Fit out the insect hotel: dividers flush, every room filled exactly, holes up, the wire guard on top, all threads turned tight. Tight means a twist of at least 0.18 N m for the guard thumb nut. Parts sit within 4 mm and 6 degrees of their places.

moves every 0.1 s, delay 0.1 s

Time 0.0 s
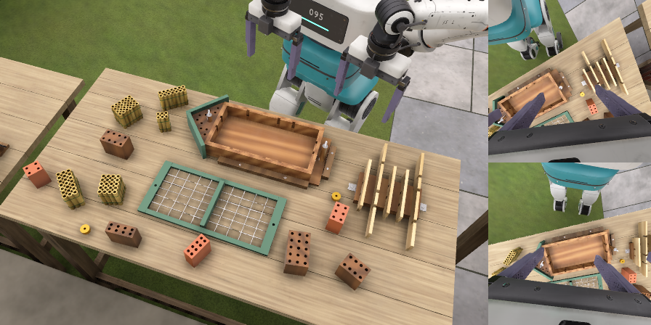C556 R522690459500600500578500437128e478641517 L579689423500600500578500437128e651633438

hold
R500497500 L500497500
R500491500e500491500 L500491500e500491500
R500483500e500482500 L500483500e500482500
R500477500e500478500 L500477500e500478500
R500474500e501478500 L500474500e499478501
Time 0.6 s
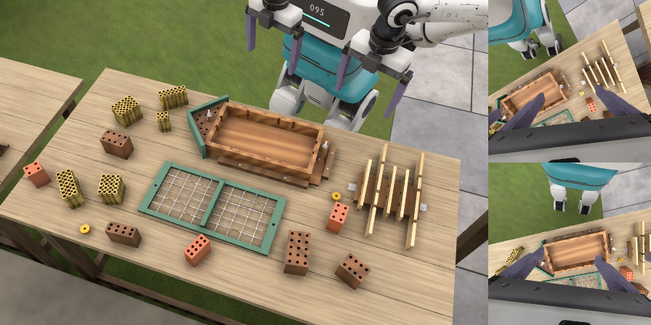C556 R522683459500600500578500437128e478634517 L579682423500600500578500437128e651626438

R500477500e501479500 L500477500e499479501
R500481500e500480500 L500481500e500480500
R500481500e500480500 L500481500e500480500
R500483500e499481500 L500483500e501481499
R500490500e498486500 L500490500e501486498
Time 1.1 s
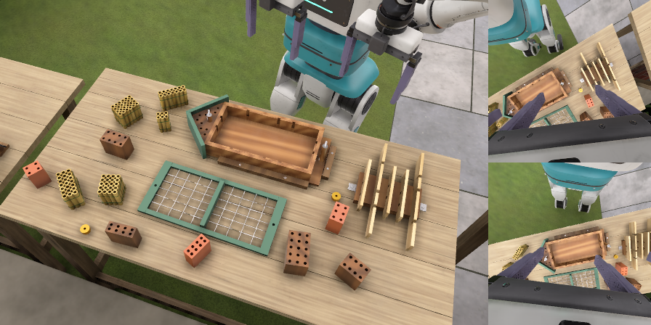C556 R522671459500600500578500437128e478623517 L579670423500600500578500437128e651615438

hold
hold
L500500500
hold
hold
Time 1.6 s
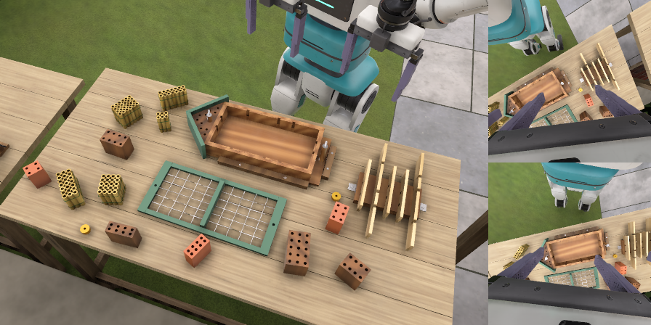C556 R522671459500600500578500437128e478621517 L579670423500600500578500437128e651614438

B500500497
B500500490
B500500479
R499500501 L499500500 B500500467
B500500457
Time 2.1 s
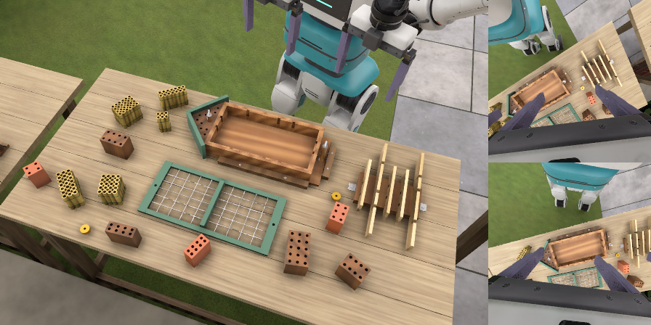C556 R518670463500600500574500432128e477621524 L572670423500600500574500432128e645614433

B500500448
B500500440
L499500501 B500500434
B500500429
B500500426
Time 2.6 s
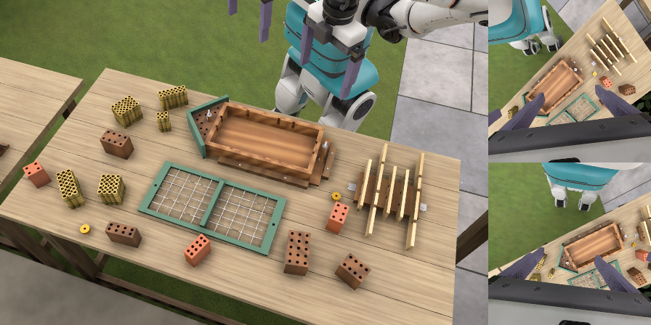C556 R503671480500600500555500417128e478621548 L546670428500600500555500417128e619613421

R500500501 B500500424
B500500424
B500500426
B500500430
B500500435
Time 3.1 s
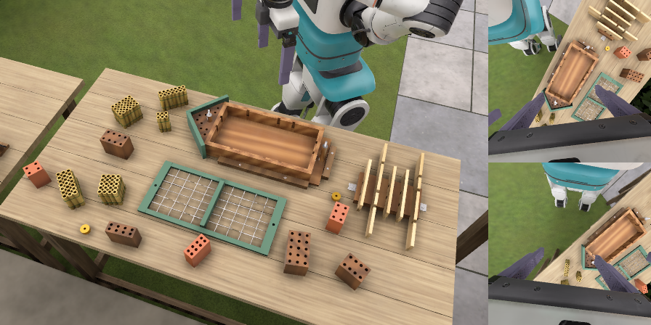C556 R491671504500600500529500404128e487621577 L517670442500600500529500404128e586613414

B500500442
B500500450
R500500499 B500500459
L500500499 B500500469
B500500480
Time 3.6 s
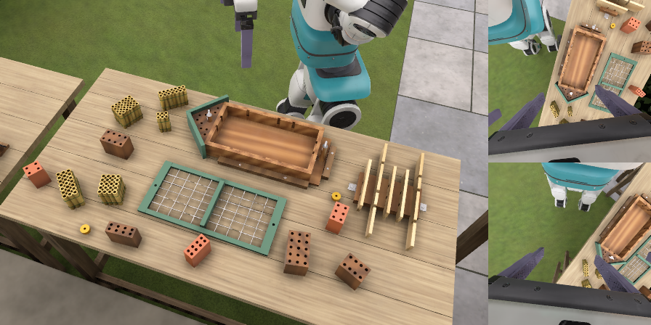C556 R487671520500600500511500401128e496621593 L501670455500600500511500401128e564613415

L501500499 B500500491
R500500499 B507500499
B521500501
B535500501
B539500500
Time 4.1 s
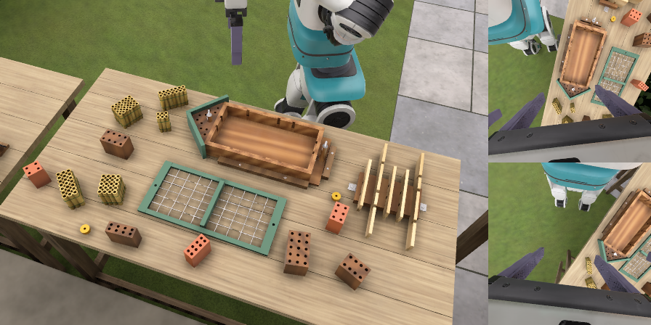C556 R479670521499600500510500400128e489621593 L493670455500600500510500400128e554614414

B532500500
B517500500
B504500503
R504498500 L504498500 B500500509
B502500518
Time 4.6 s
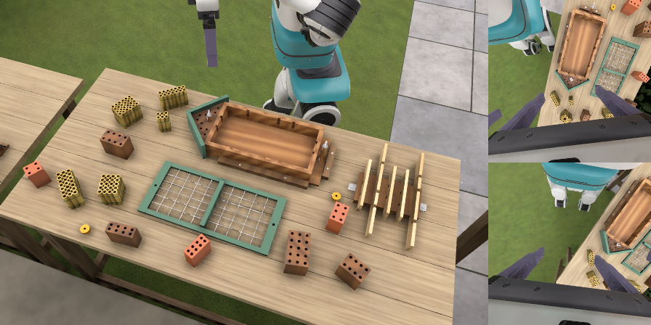C556 R470670519500600500511500401128e479621591 L485670453500600500511500401128e547614413

B505500526
B507500534
L500500499 B509500542
R501500499 L501500499 B511501550
B512501556
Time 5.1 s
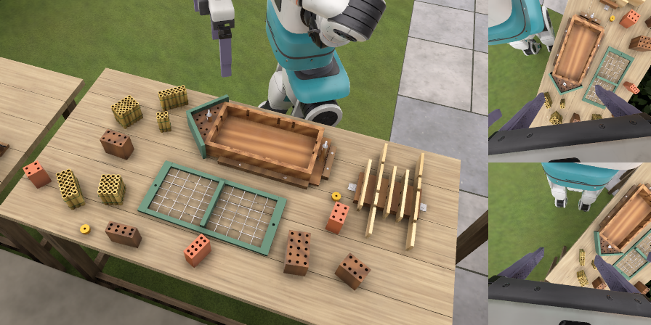C556 R468670505500600500525500403128e467621577 L492670442500600500525500403128e560614411

B513501561
B514501566
B514501571
B515501574
B516501577
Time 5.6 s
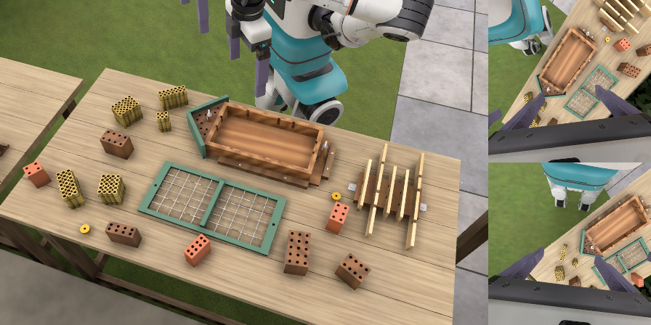C556 R471671479500600500550500413128e451621549 L511670425500600500550500413128e584614413

B516501579
B516501580
L501500500 B516501579
B516501578
B516501576
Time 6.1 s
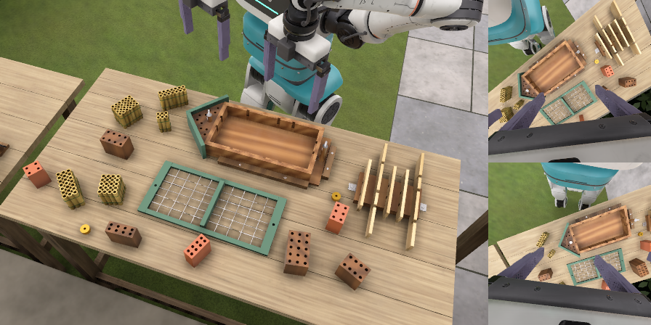C556 R482671451500600500574500433128e442621512 L537670412500600500574500433128e610614423

B515501574
B514501570
B513501565
B512501560
B511501555
